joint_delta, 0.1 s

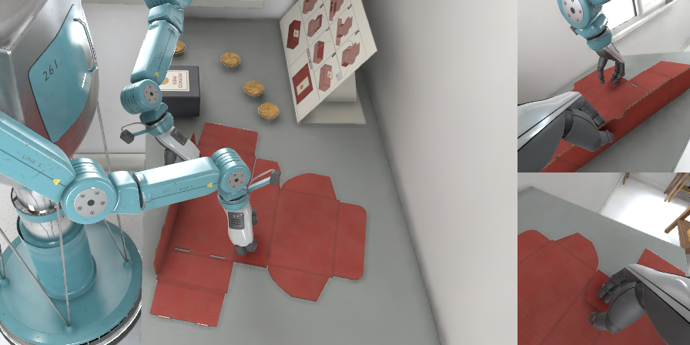R joints 40 -3 -44 54 9 -78 130, 533 -43 817, 21 50 -84, 12 -87 -48, 30, tips 15 25 124, 21 69 125, 4 69 125. L joints 43 31 -98 110 -5 -67 107, 343 35 830, 2 -27 -96, -100 1 -3, 0, tips 14 -40 124, 17 -52 125, 3 -52 124. Torso joints 407. Base. Camera 567 -756 1956, -4 61 -79, 97 20 11

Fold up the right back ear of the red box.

R458552482657527407526500t500501500i500500500m501500500 L496497498485502507502500t503475489i503516493m501507497 B500500500
